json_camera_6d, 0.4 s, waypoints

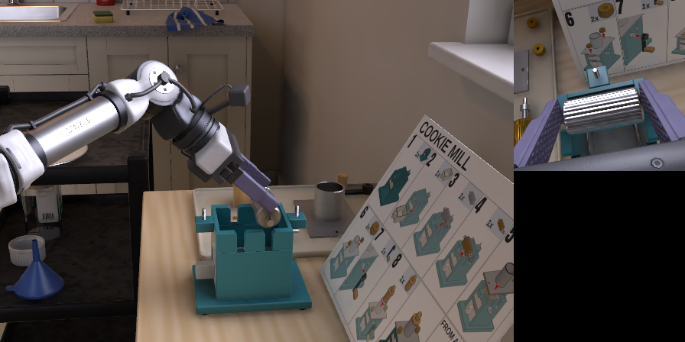R 11 30 1021, 71 62 33, 13 35 -93, 74. Base. Camera 554, 2 -94 -35
{"arm": {"position": [0.011, 0.030, 1.021], "rotation": [0.695, -0.700, -0.166, 0.130, 0.350, -0.928], "gripper": 0.074}, "base": [0.000, 0.000, 0.000]}

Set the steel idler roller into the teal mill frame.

{"arm": {"position": [0.008, 0.046, 1.027], "rotation": [0.637, -0.748, -0.186, 0.145, 0.354, -0.924], "gripper": 0.064}, "base": [0.000, 0.000, 0.000]}
